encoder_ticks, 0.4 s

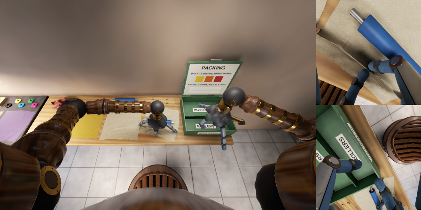R joints 83 71 -107 141 -115 95 135, 416 -317 190, 0 0 -100, -25 97 0, 49, tips 0 -34 179, 146 0 157, 0 34 179, -143 0 160. L joints 32 59 -112 111 -126 83 75, 465 1 16, -3 0 -100, 98 -21 -3, 5, tips 0 14 173, 137 0 165, 0 -10 171, -138 0 165. Torso joints 461. Base. Head 0 56. Camera 107 -2 873, 56 0 -83, 0 -100 0
2993,2853,830,3648,737,3124,3581,49,0,-34,179,146,0,157,0,34,179,-143,0,160,2415,2714,773,3309,619,2997,2898,5,0,14,173,137,0,165,0,-10,171,-138,0,165,461,0,0,2048,2047,2686

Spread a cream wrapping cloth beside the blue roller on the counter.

2993,2853,830,3648,737,3124,3581,49,0,-34,178,146,0,158,0,35,179,-147,0,156,2413,2715,776,3304,621,2996,2895,18,0,20,178,145,0,158,0,-19,177,-145,0,158,461,0,0,2048,2048,2686
